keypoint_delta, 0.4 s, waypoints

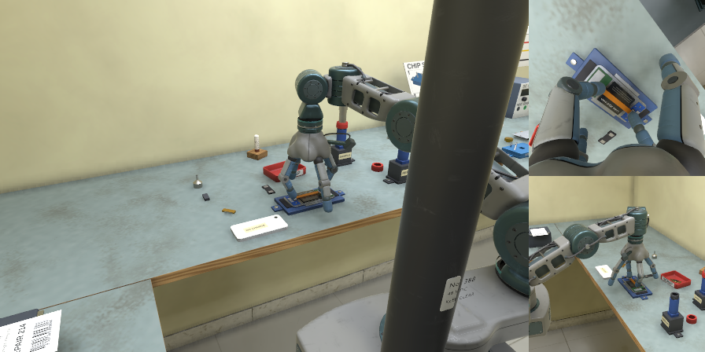R 101 428 831, 0 100 0, -93 0 -36, 62, tips 0 -39 157, 98 0 156, 0 42 158, -97 0 156. Base. Camera 465, -1 42 91, 100 3 0

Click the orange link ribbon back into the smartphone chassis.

R499508500486501495514501505t500519493i501500499m500469489r500500500 B500500500
